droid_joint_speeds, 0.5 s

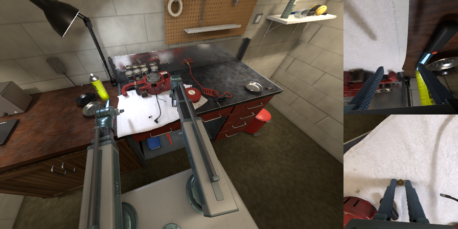R joints 9 107 107 0 -90 18, 658 -263 18, 0 0 -100, 45 89 0, 22. L joints 0 10 33 0 -45 -1, 663 170 88, 71 0 -71, 1 100 0, 80. Torso joints 668. Camera 34 -25 713, 60 -20 -77, -32 -95 0

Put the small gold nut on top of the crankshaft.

[0.00, 0.000, 0.000, 0.00, 0.00, 0.00, 0.69, 0.00, 0.000, 0.000, 0.00, 0.00, 0.00, 0.00, -0.002]
